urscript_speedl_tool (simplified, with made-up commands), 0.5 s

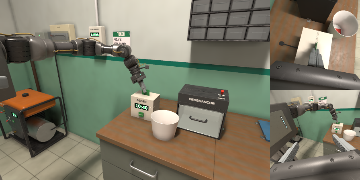R -293 81 238, -3 26 96, 99 -10 6, 110. L 65 337 905, 45 86 -25, -49 0 -87, 0. Camera 516, 0 35 94, 100 0 0

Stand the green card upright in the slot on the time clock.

right: speedl(in_tool([0.000, 0.000, 0.000, 0.00, 0.00, 0.00]), a=5)
right: rq_move(0)
left: speedl(in_tool([-0.012, 0.000, 0.020, 0.00, 0.00, 0.00]), a=5)
left: rq_move(255)
